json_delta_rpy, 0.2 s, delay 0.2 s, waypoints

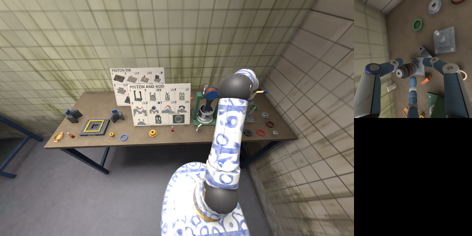R 614 -391 196, 46 -43 -78, -54 56 -63, 49, tips 0 -33 147, 28 16 147, -28 16 147. Base. Camera 16 145 752, 63 -5 -78, -8 -100 0

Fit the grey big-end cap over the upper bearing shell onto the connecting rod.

{"arm": {"position": {"x": 14.3, "y": -20.5, "z": -73.8}, "rotation": {"roll": -0.6, "pitch": 2.3, "yaw": -9.7}, "thumb": {"thumb_x": 0.0, "thumb_y": 0.1, "thumb_z": -0.6}, "index": {"index_x": -0.4, "index_y": -0.3, "index_z": 0.2}, "middle": {"middle_x": -0.1, "middle_y": 0.2, "middle_z": 0.4}}}
